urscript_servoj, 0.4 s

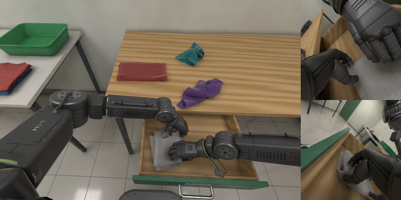R joints 61 63 -110 126 73 -19 -30, 293 -107 727, 1 17 -99, 7 98 17, 34, tips 13 16 104, 18 63 106, 3 63 105, -10 63 102, -23 65 91. L joints 66 11 -99 91 67 -49 -3, 398 -107 726, -1 14 -99, -7 99 14, 35, tips 12 -15 104, 18 -63 106, 3 -63 105, -10 -63 102, -23 -65 92. Torso joints 660. Base. Head 2 52. Camera 128 1 1323, 61 2 -79, 3 -100 0
servoj([1.0678, 1.0967, -1.9257, 2.1909, 1.2744, -0.3248, -0.5303]) # right
rq_move(146) # right
set_thumb([0.013, 0.016, 0.104]) # right
set_index([0.018, 0.063, 0.106]) # right
set_middle([0.003, 0.063, 0.105]) # right
set_ring([-0.010, 0.063, 0.102]) # right
set_little([-0.023, 0.065, 0.091]) # right
servoj([1.1470, 0.2002, -1.7243, 1.5846, 1.1671, -0.8485, -0.0509]) # left
rq_move(145) # left
set_thumb([0.012, -0.015, 0.104]) # left
set_index([0.018, -0.063, 0.106]) # left
set_middle([0.003, -0.063, 0.105]) # left
set_ring([-0.010, -0.063, 0.102]) # left
set_little([-0.023, -0.065, 0.092]) # left
set_torso([0.660])
set_base([0.000, 0.000, 0.0000])
set_head([0.0335, 0.9059])

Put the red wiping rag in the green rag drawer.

servoj([1.0847, 1.1153, -1.9239, 2.2124, 1.2910, -0.3377, -0.5370]) # right
rq_move(147) # right
set_thumb([0.013, 0.016, 0.105]) # right
set_middle([0.003, 0.063, 0.106]) # right
set_ring([-0.010, 0.064, 0.102]) # right
servoj([1.1580, 0.1956, -1.7171, 1.5939, 1.1719, -0.8616, -0.0410]) # left
set_index([0.018, -0.062, 0.105]) # left
set_little([-0.023, -0.064, 0.092]) # left
